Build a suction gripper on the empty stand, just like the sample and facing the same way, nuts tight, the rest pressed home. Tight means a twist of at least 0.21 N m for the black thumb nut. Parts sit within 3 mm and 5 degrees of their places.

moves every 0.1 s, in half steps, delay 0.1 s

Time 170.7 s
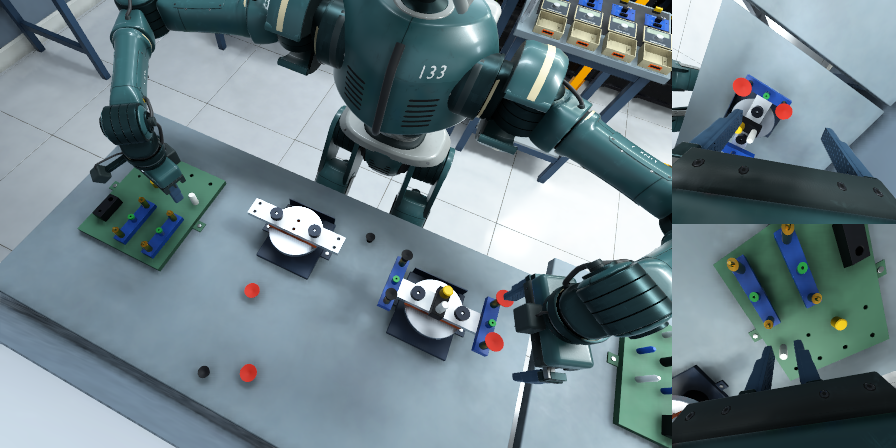C563 R422671352499600500423500564028e409615426 L576639273500600500490500401110e640606307

R527526518
R510524507
R501514501
R500504500
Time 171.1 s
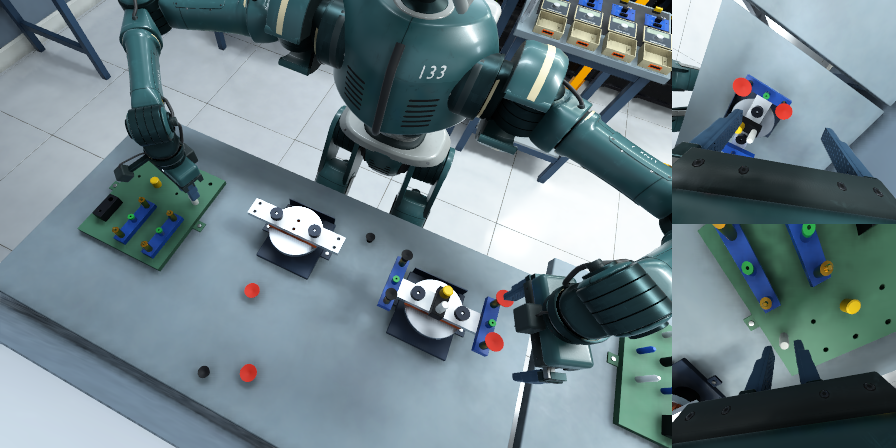C563 R427676355500600500423500564028e410615429 L576639273500600500490500401110e640606307

hold
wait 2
R500512500
R500526500
R500532500
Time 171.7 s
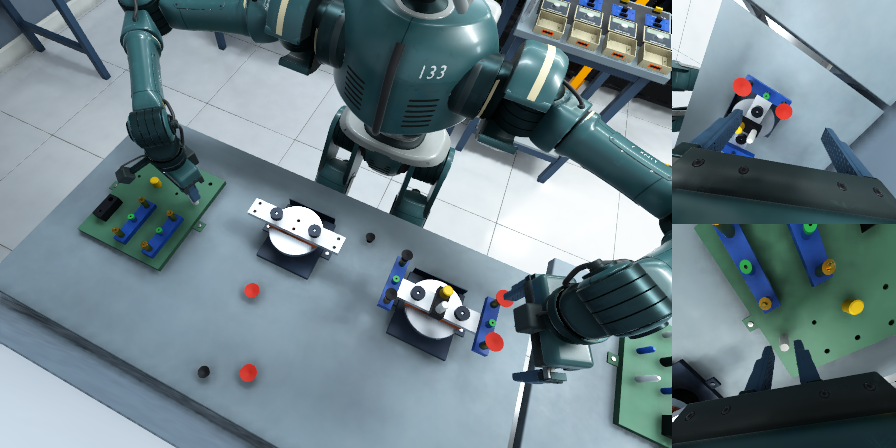C563 R427678355500600500423500564028e410616429 L576639273500600500490500401110e640606307

R500530500
R500522500
R500514500
R500508500
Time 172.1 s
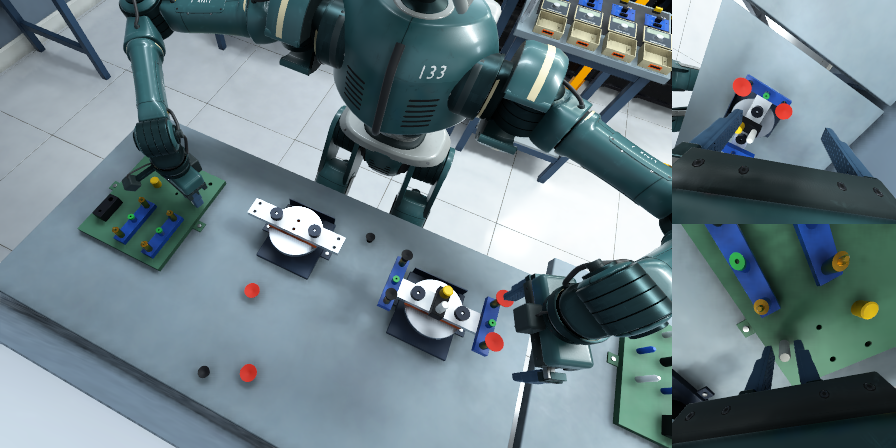C563 R427683355500600500423500564028e410617428 L576639273500600500490500401110e640606307

hold
R500500500
R500498500499500501478
hold
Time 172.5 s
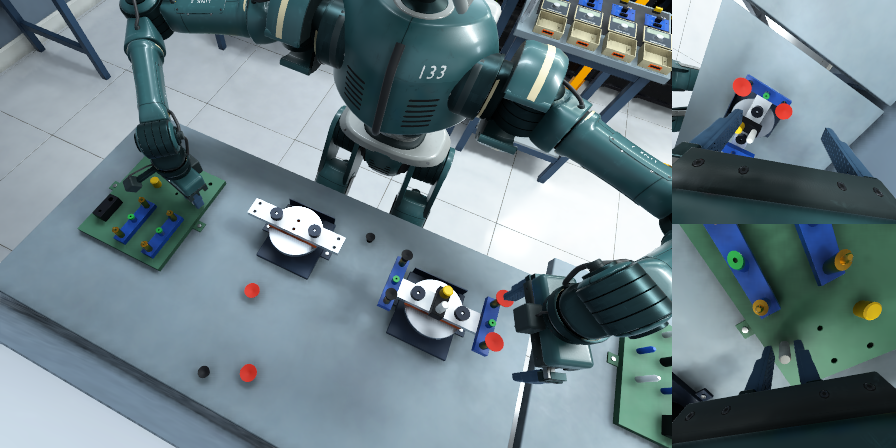C563 R427684355500600500423500564028e410618428 L576639273500600500490500401110e640606307

R500500500
hold
hold
hold
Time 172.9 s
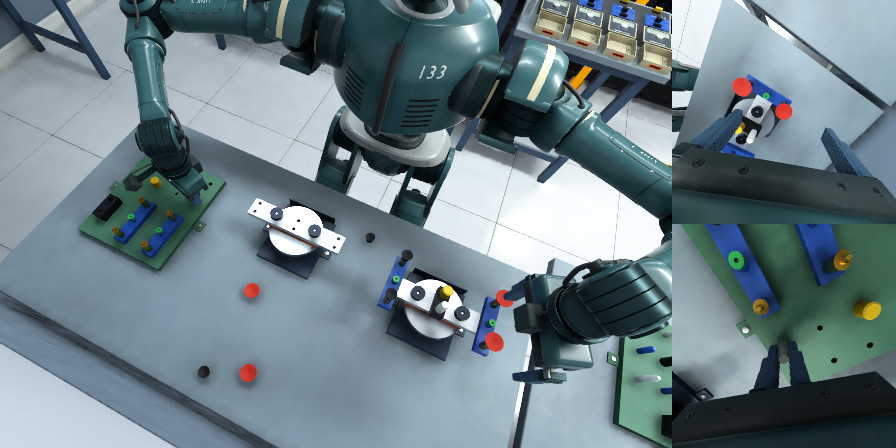C563 R427684355500600499423500564013e410618428 L576639273500600500490500401110e640606307

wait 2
R500492500
R500480500
R496458499
R489440497
R463434492e499480499
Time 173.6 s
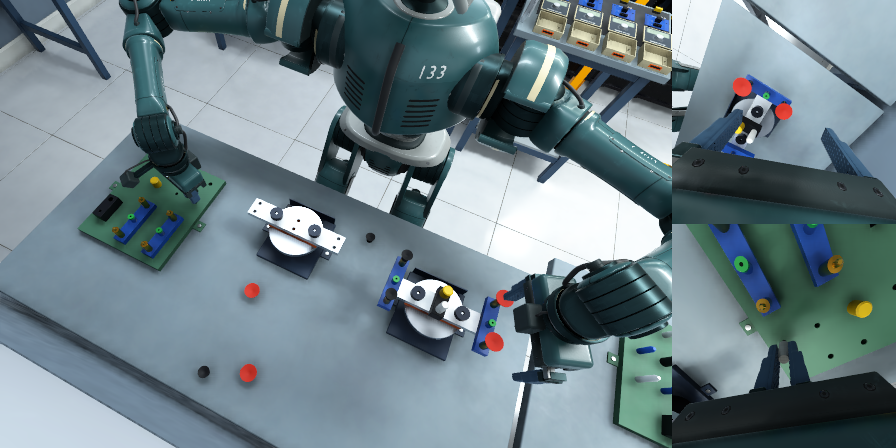C563 R427679355500600499423500564013e410616429 L576639273500600500490500401110e640606307

R436436485503500500500e497482492
R414456479e497492486
R402476477e497498480
R398486478500500500500e497500475
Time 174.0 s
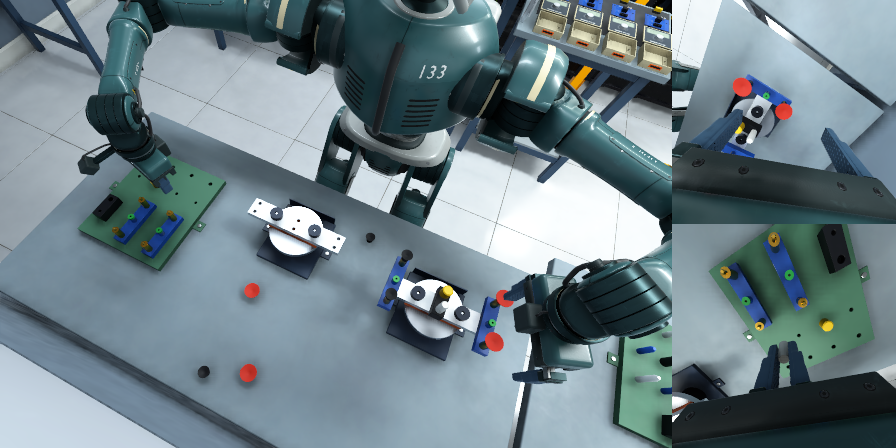C563 R414666352500600500423500564013e410613428 L576639273500600500490500401110e640606307

R397488477500500500500e497500469
R397492477
R401498478
R419518482
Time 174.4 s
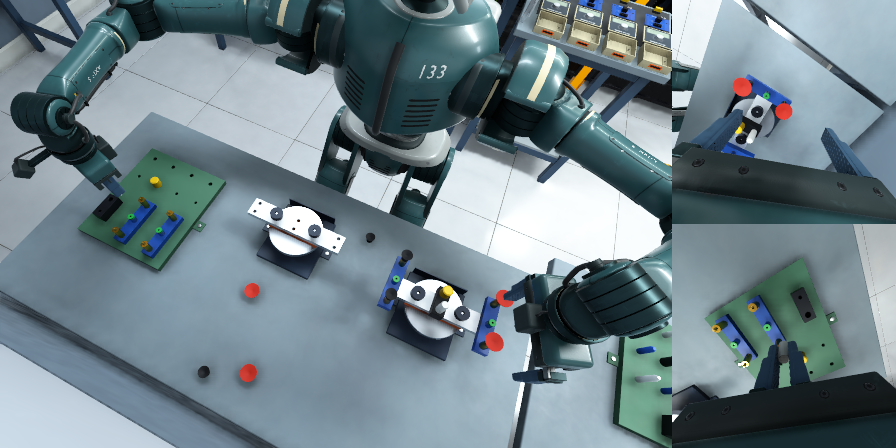C563 R389663347501600501423500564013e409614418 L576639273500600500490500401110e640606307

R440536486
R467540493501500501500
R489534497
R497526500
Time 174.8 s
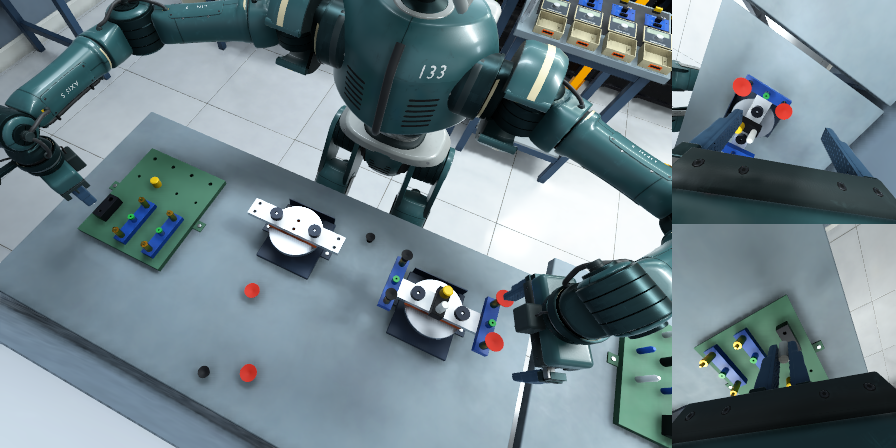C563 R378669344500600501423500564013e409615413 L576639273500600500490500401110e640606307

R500520500
hold
R500504500
hold
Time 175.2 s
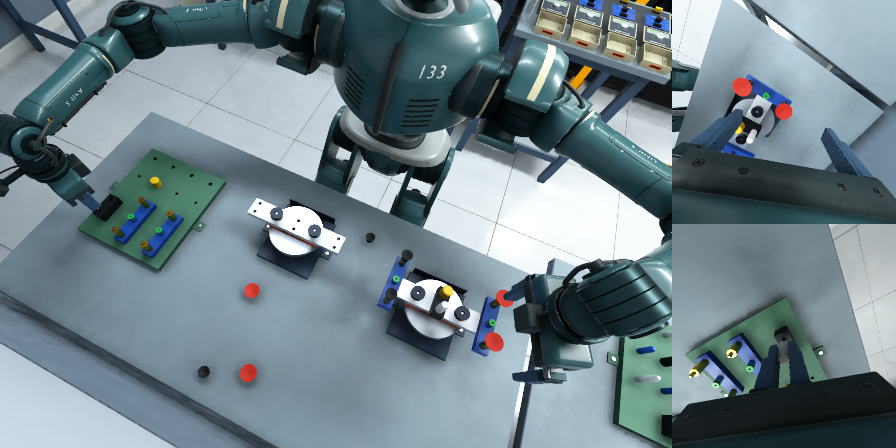C563 R378673344500600501423499564013e409617413 L576639273500600500490500401110e640606307

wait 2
R500502500
R500506500497500500500
R500510500
R500512500
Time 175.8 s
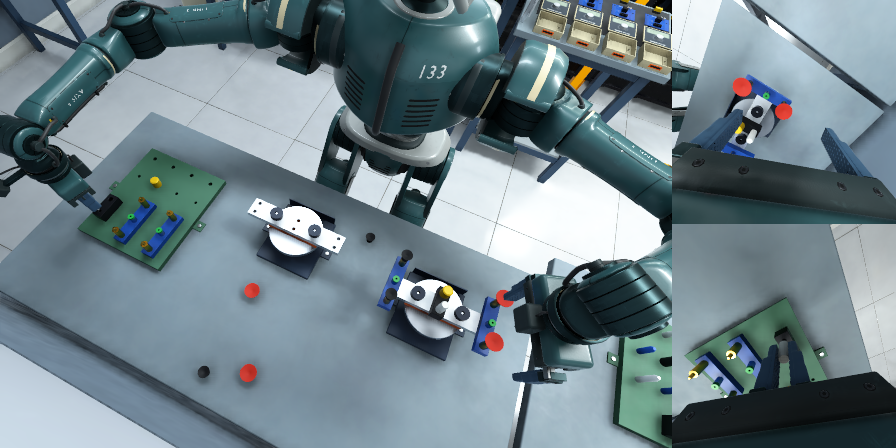C563 R378674344500600500423500564013e409617413 L576639273500600500490500401110e640606307

R500510500
R500510500
R500510500
R500512500
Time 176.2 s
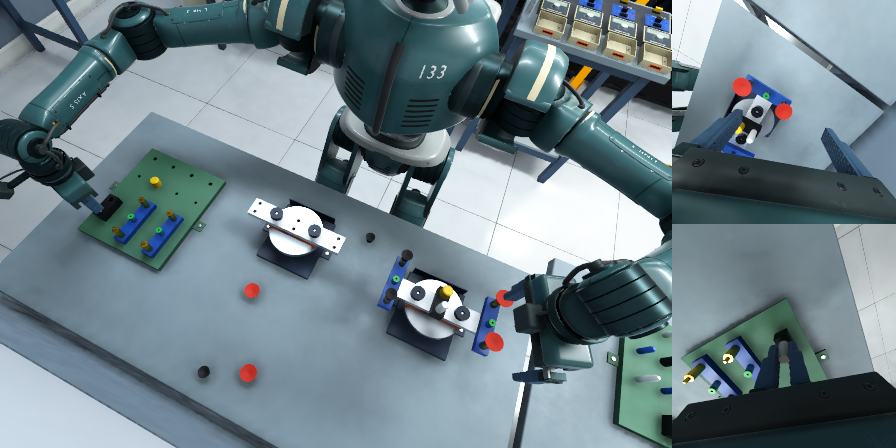C563 R378677344500600500423500564013e409618413 L576639273500600500490500401110e640606307

R500510500
R500510500
R500514500
R500518500
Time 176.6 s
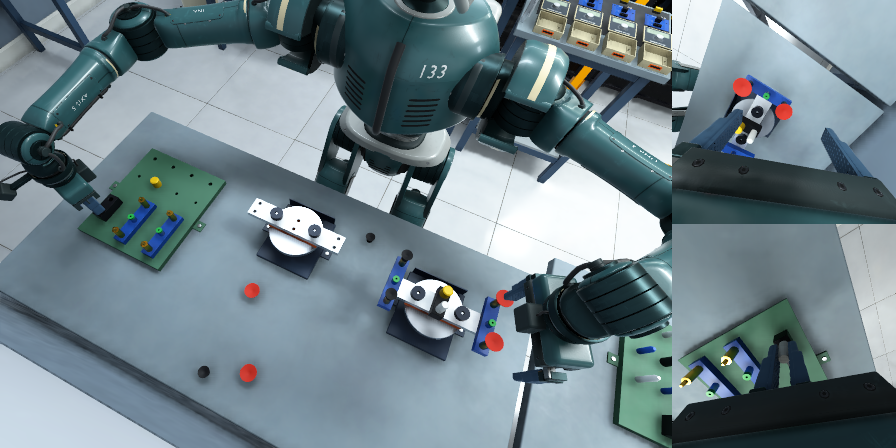C563 R378678344500600500423500564013e409618413 L576639273500600500490500401110e640606307

R500520500
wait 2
R500510500
R500502500500500500511
R500500500
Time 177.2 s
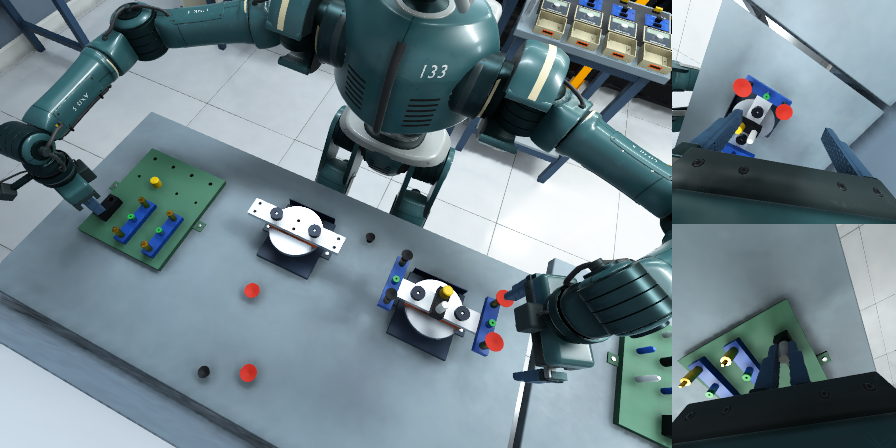C563 R378678344500600500423500564013e409618413 L577639273500600500490500401110e640606307

hold
hold
hold
hold
R500484500
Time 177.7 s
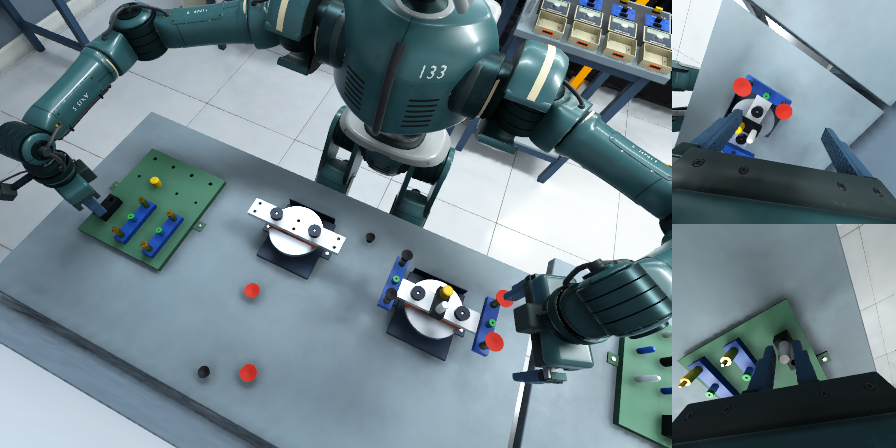C563 R378678344500600499423500564024e409618413 L576639273500600500490500401110e640606307

R503468503
R517466517
R534474534501500499509
R553488549
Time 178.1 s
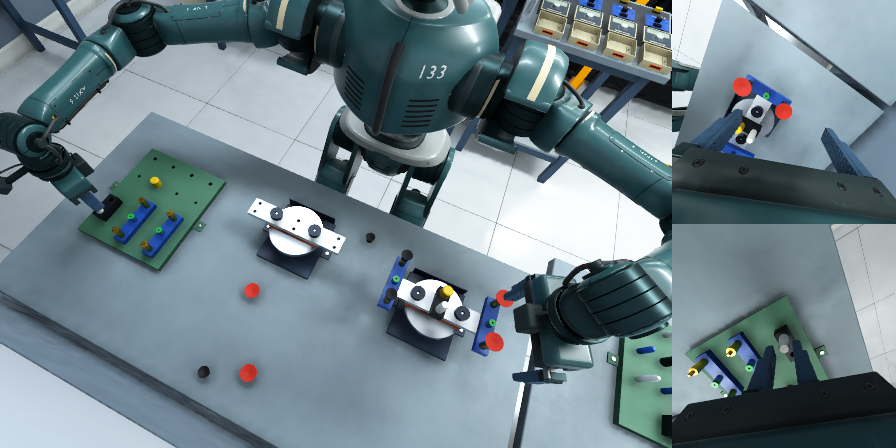C563 R379673346499600499423500564024e409616416 L576639273500600500490500401110e640606307

R563506559
R566516562
R563518559
R554518551
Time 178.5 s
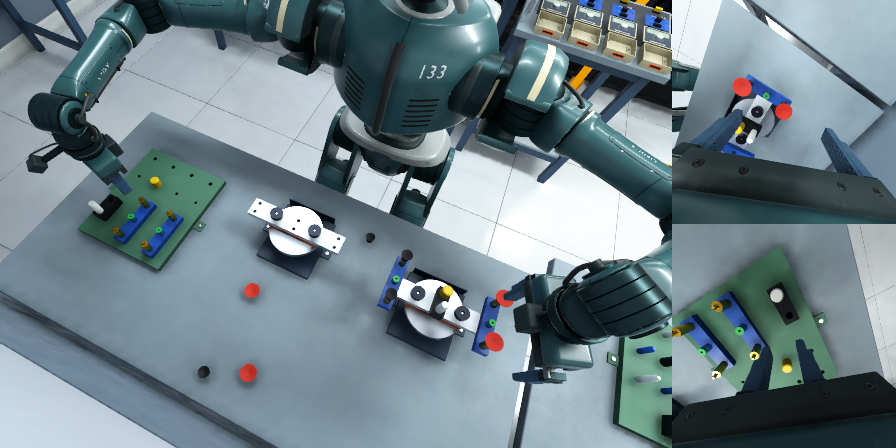C563 R392673358500600500423500564033e410614431 L576639273500600500490500401110e640606307

R543518539501500499500
R526518522
R513518510
R504512504
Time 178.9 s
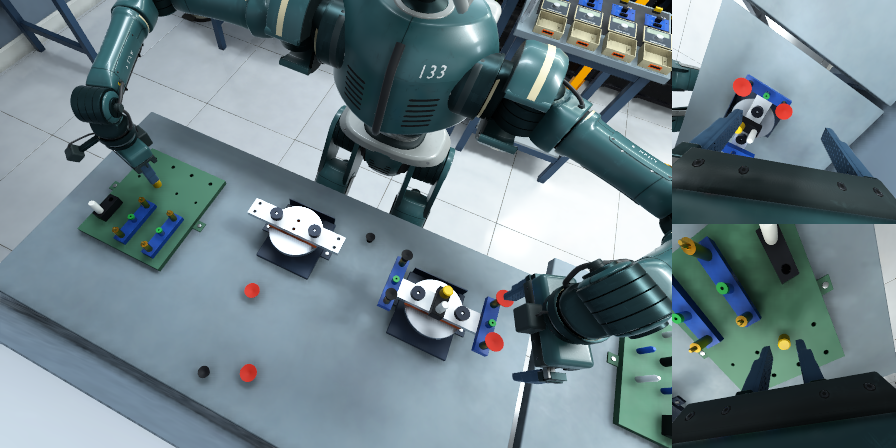C563 R402677366500600500423500564033e413612440 L576639273500600500490500401110e640606307

hold
hold
hold
hold
R499512499
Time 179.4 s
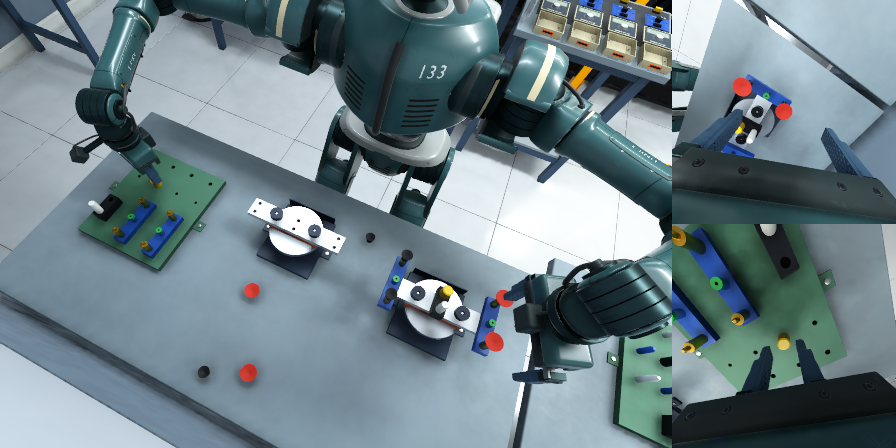C563 R402678367501600500423500564033e413612441 L576639273500600500490500401110e640606307

R499524499
R500530500
R500528500499500501500
R500522500
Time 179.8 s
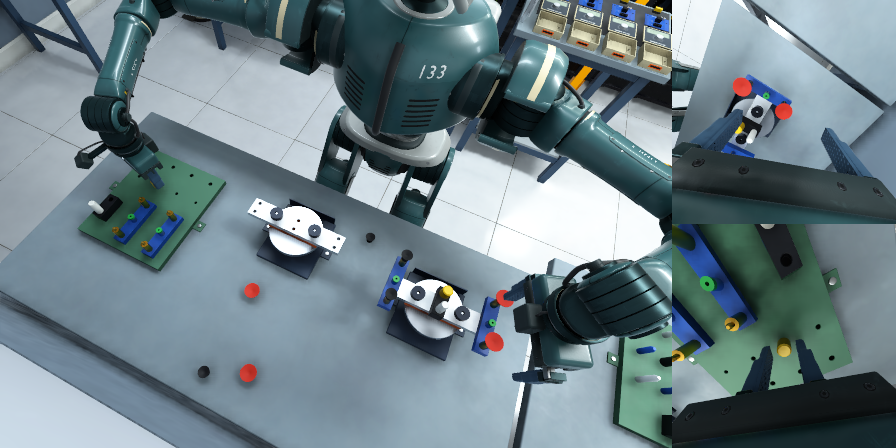C563 R402683367500600500423500564033e412612440 L576639273500600500490500401110e640606307

R500514500
hold
R500502500
R500500500501500501476
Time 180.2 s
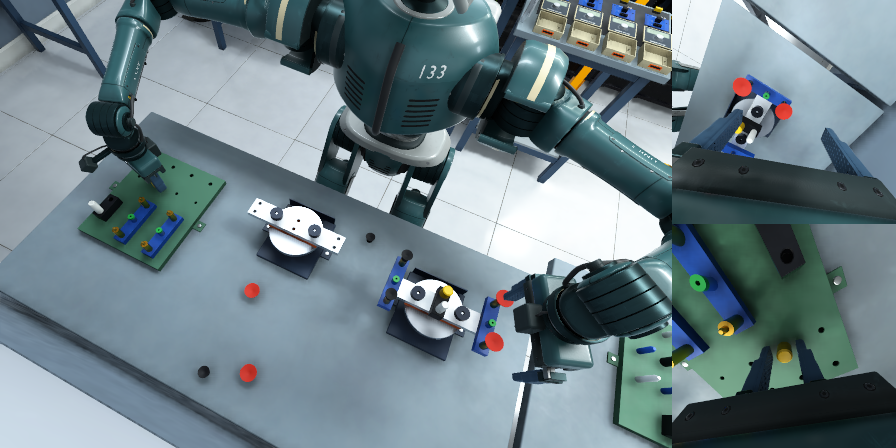C563 R402686367500600500423500564033e412613440 L576639273500600500490500401110e640606307

hold
hold
hold
hold
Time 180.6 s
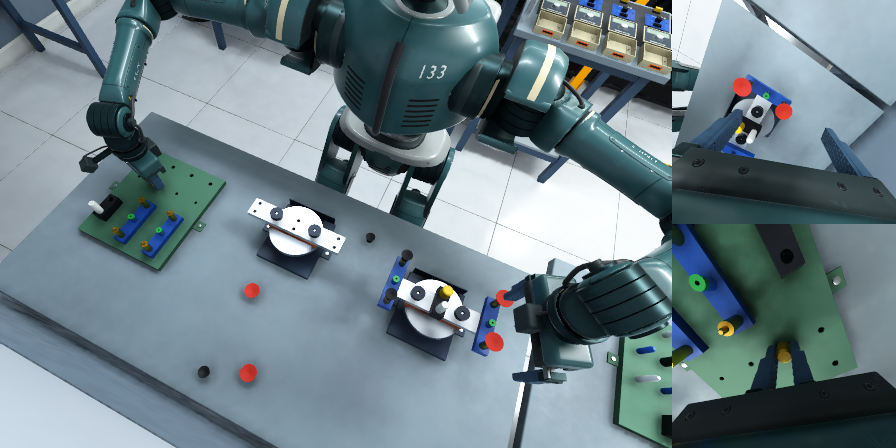C563 R402686367499600500423499564018e412613439 L576639273500600500490500401110e640606307

hold
R500492500
R497480497
R484468487
R467460476
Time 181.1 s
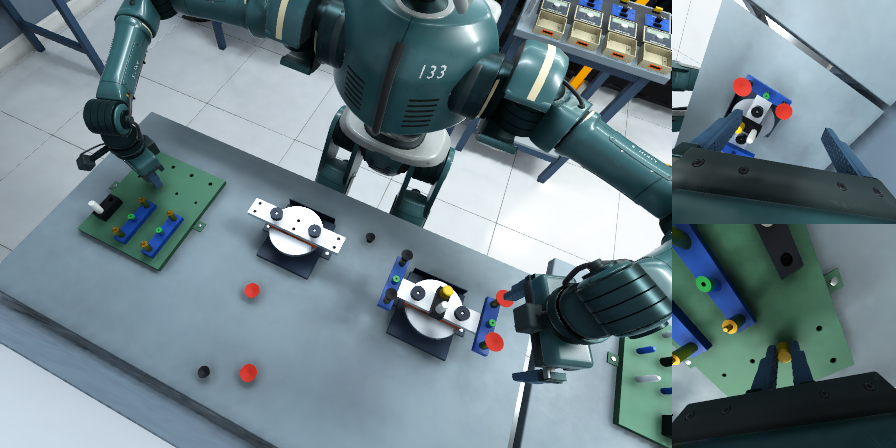C563 R401683366500600501423499564018e412613439 L576639273500600500490500401110e640606307

R446458461
R432460450501500499500
R433470451e488504438
R443480458
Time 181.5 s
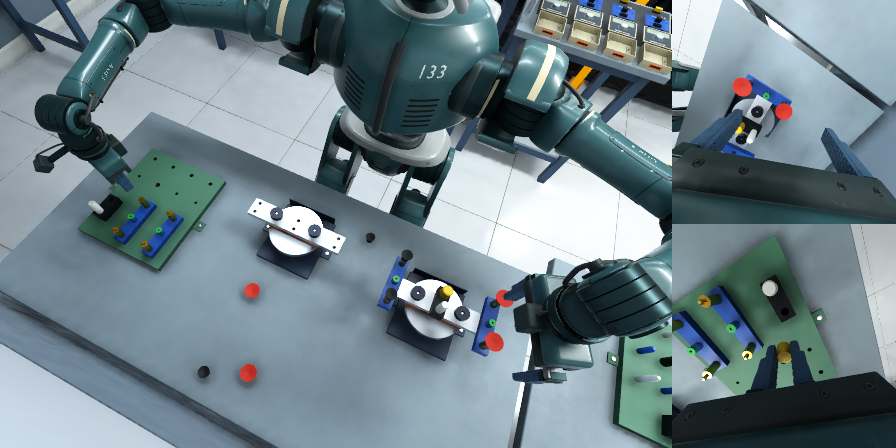C563 R389674357501600501423500564018e410615431 L576639273500600500490500401110e640606307

R460492472
R479506485
R490514493
R497516500
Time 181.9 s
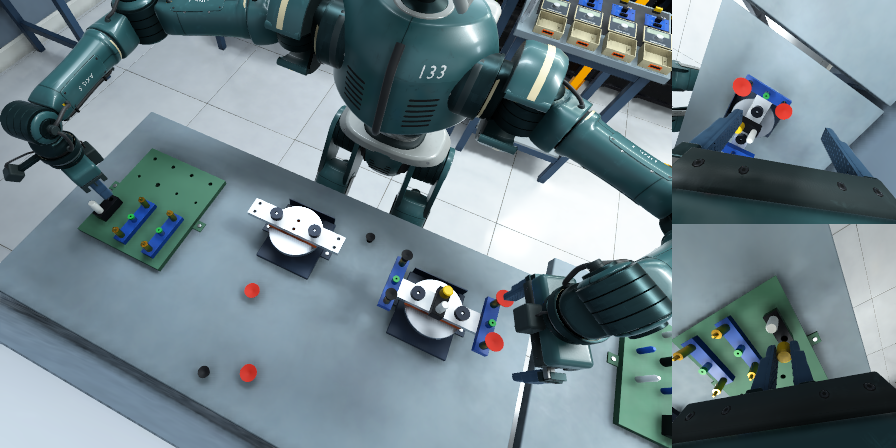C563 R381673352500600501423499564018e409615422 L576639273500600500490500401110e640606307

R500510500
hold
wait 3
R500502503
R500508503
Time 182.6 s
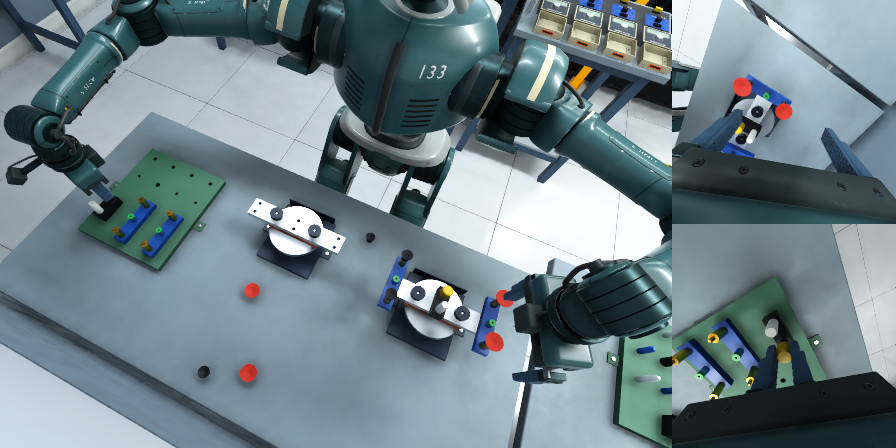C563 R381675352500600501423499564018e409616422 L576639273500600500490500401110e640606307

R499510501
R500510500
R500510500
R500512500
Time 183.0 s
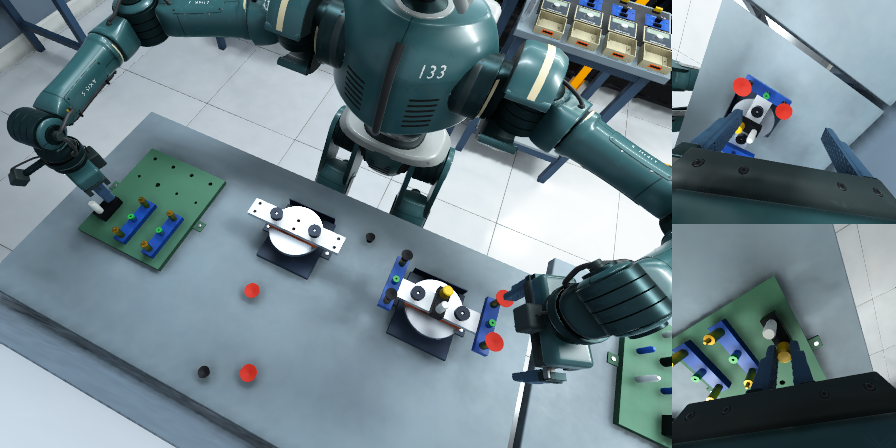C563 R381677352500600501423499564018e409616422 L576639273500600500490500401110e640606307

R500512500
R500512500
R500510500
R500510500
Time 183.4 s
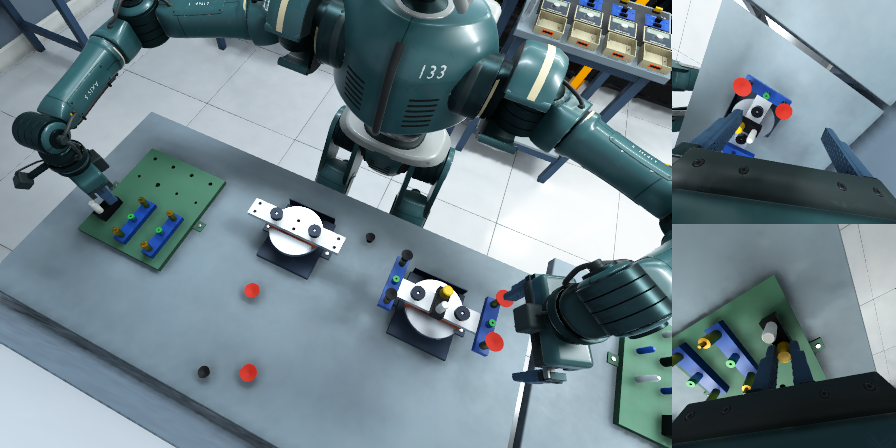C563 R381680352500600501423499564018e409617422 L576639273500600500490500401110e640606307

R500516500
R500520500
R500522500
hold
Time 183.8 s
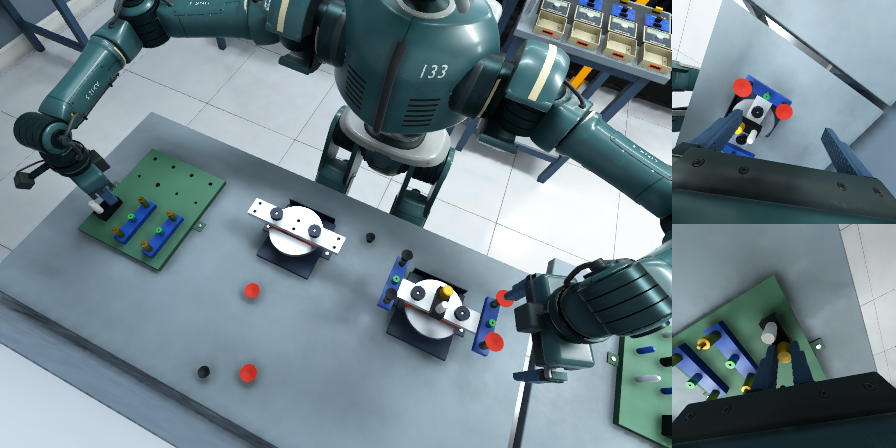C563 R381680352499600501423499564018e409617421 L577639273500600500490500401110e640606307

hold
R500510500
R500502500503500500511
hold
R500500500
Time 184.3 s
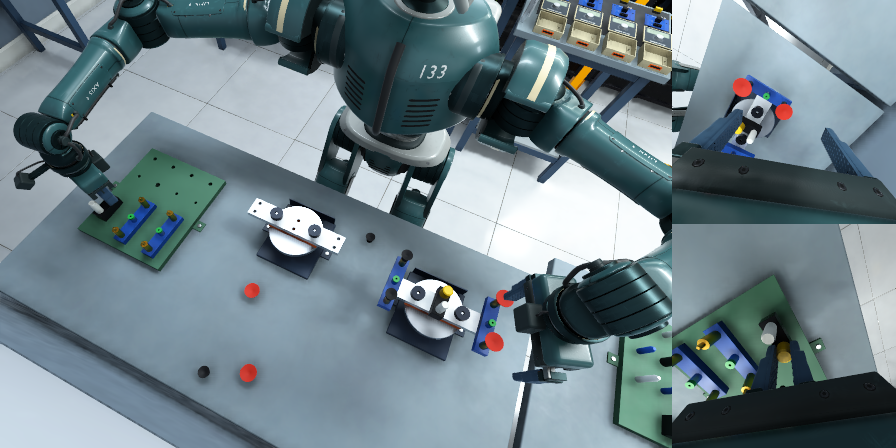C563 R381680352499600501423499564024e409617421 L576639273500600500490500401110e640606307

hold
hold
hold
R500480500
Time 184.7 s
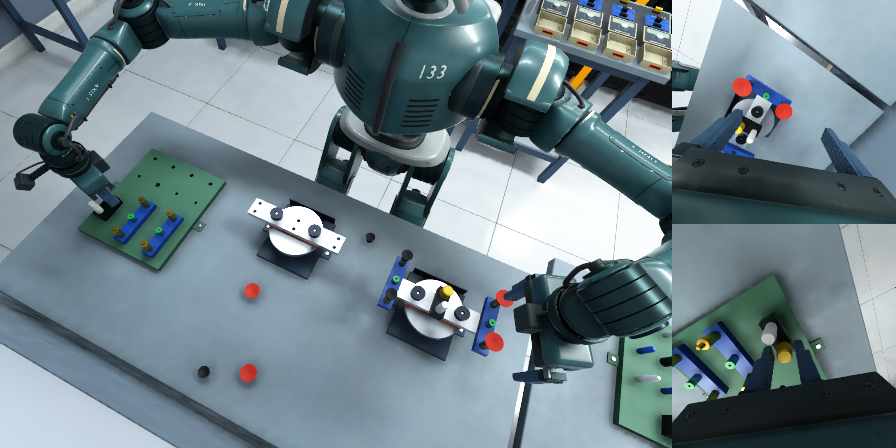C563 R381680352499600502423498564029e409617421 L576639273500600500490500401110e640606307

R503460497
R515444479496500501500
R531440457494500503506
R549464436494500506500
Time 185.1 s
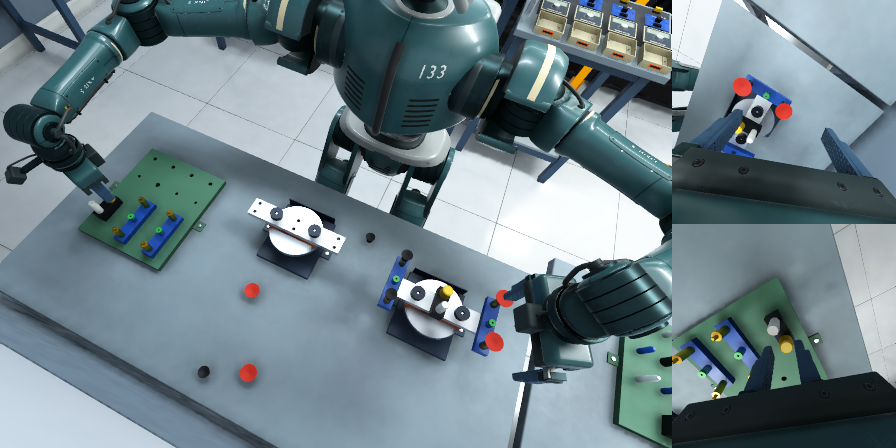C563 R383672350499600500423499564029e409615421 L576639273500600500490500401110e640606307

R560492422493500507500
R566508416492500506500
R566512416492500506500
R566514416490500507500
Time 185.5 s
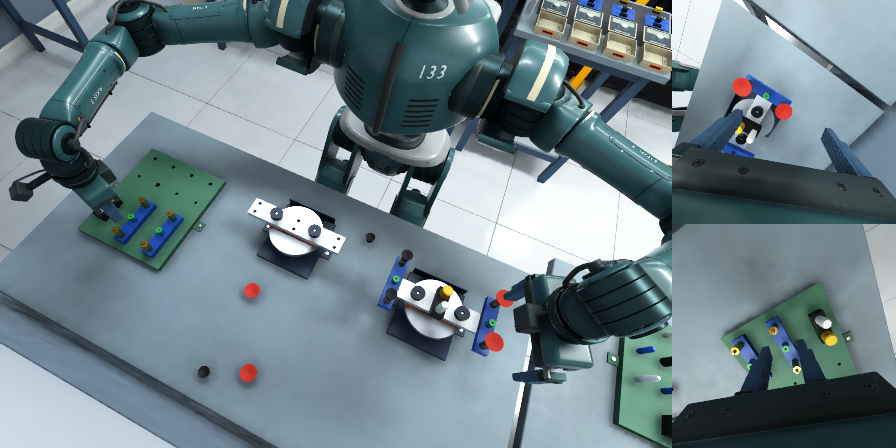C563 R395668334495600495423499564035e409616412 L576639273500600500490500401110e640606307

R566514416490500507500e511508438
R566512416492500506500e515508433
R566512416492498506500e519508429
R566512416490498507500
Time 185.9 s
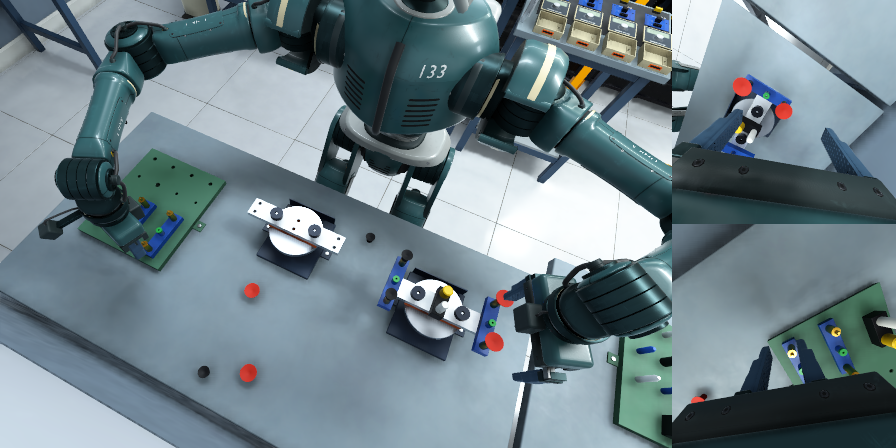C563 R410671316490599489424499564035e411619398 L576639273500600500490500401110e640606307

R564512417490500507500
R564512417490500507500
R564512417492500506500
R566512416493500507500
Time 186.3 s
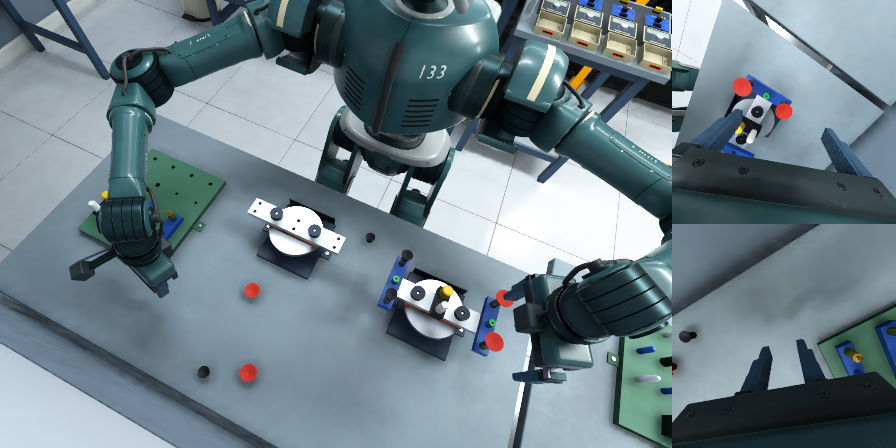C563 R424673297485597482423500564035e418621382 L576639273500600500490500401110e640606307

R566512416492500509500
R566510416490500507500
R563510419490500507500
R557512427492498506500
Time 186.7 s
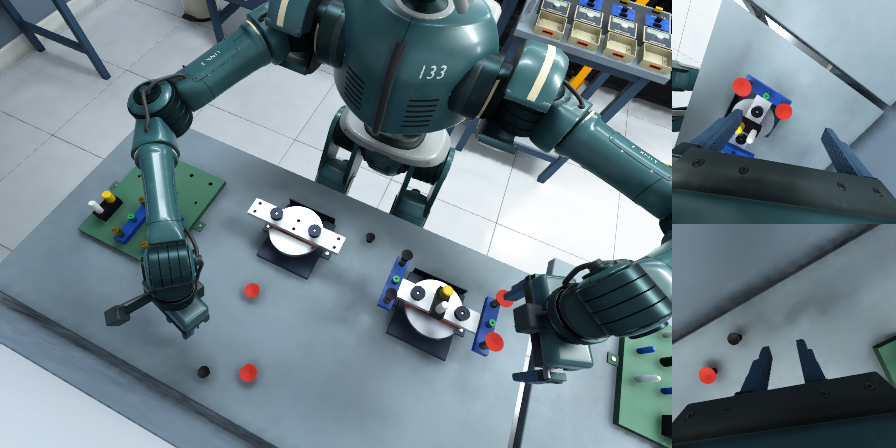C563 R439676279480595477423500564035e430623365 L576639273500600500490500401110e640606307

R546514439493498504500
R529514456494500503500
R513516473496500501500
R503518486
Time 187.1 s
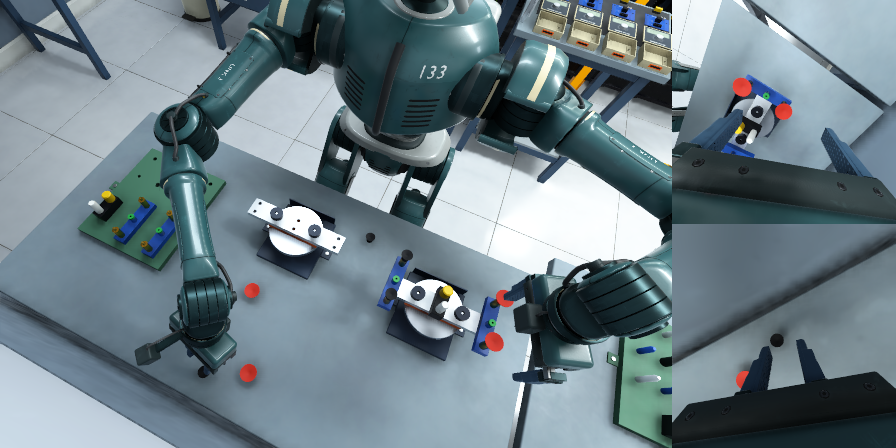C563 R449679265477593472423500564035e442624354 L576639273500600500490500401110e640606307

R497516494499500501500
R497510497
hold
hold
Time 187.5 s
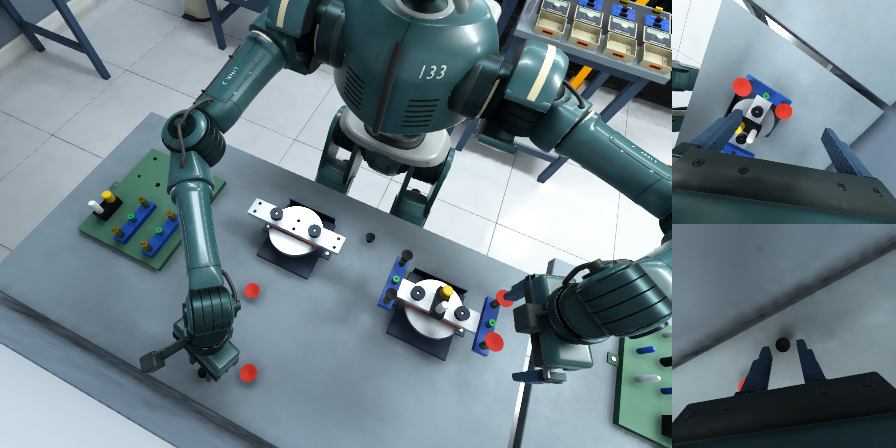C563 R449682263476593471423500564035e445625352 L576639273500600500490500401110e640606307

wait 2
R500502500
R499506499
R497510497
R499512496
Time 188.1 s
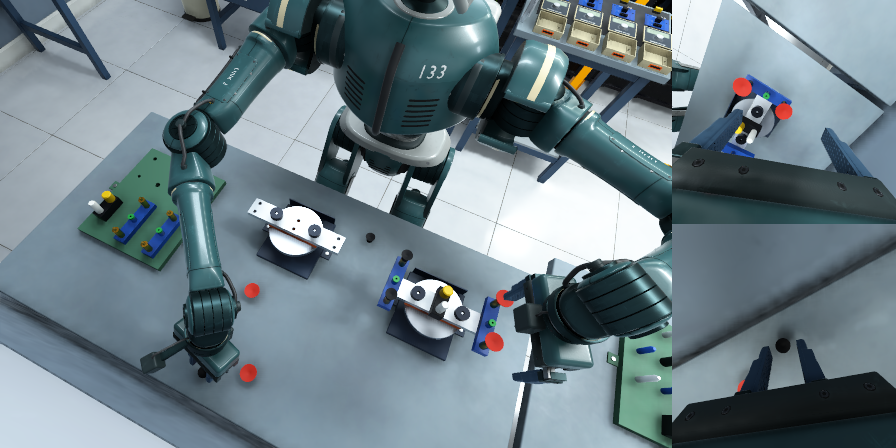C563 R449683263476593471423500564035e445625352 L576639273500600500490500401110e640606307

R499512496
R499510496
R497510497
R500510497
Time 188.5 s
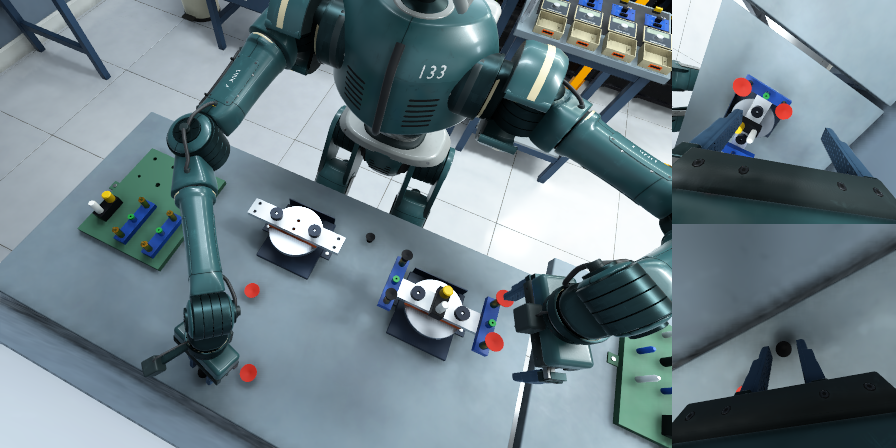C563 R449685262476593471423500564035e446626352 L576639273500600500490500401110e640606307

R497510497
R497510497
R500510497
R500506497
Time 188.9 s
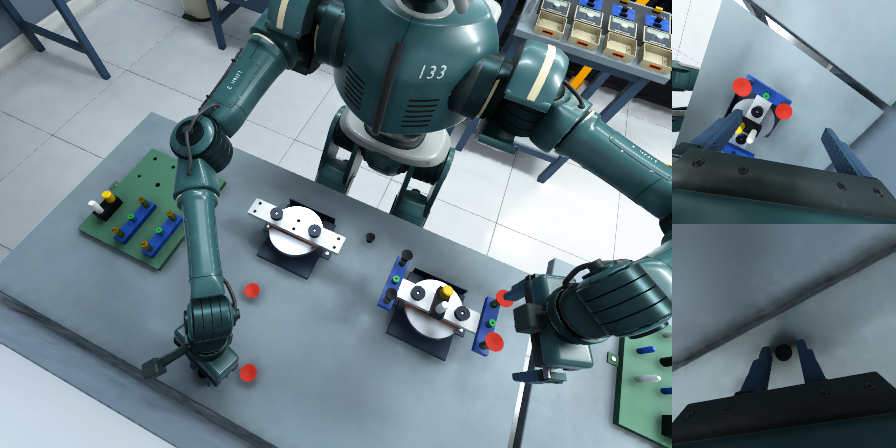C563 R448688261476593471423500564035e447627351 L576639273500600500490500401110e640606307

hold
R500500500
R500500500500500500475
R499500501
hold
